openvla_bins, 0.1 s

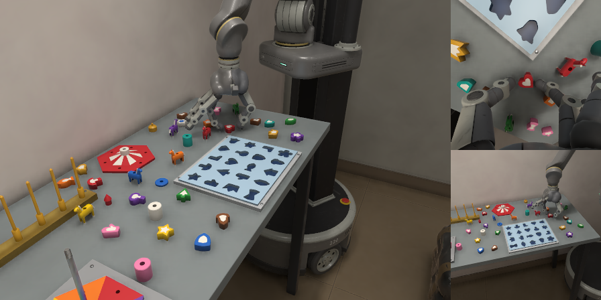R 13 -83 1071, 2 87 49, -99 7 -9, 39, tips 0 -33 176, 30 124 157, 0 30 178, -30 124 157. Base. Camera 1278, -2 -87 -49

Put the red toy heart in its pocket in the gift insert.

128 128 128 128 128 128 53 128 129 128 128 128 128 128 127 128 128 128 128 128 128 128
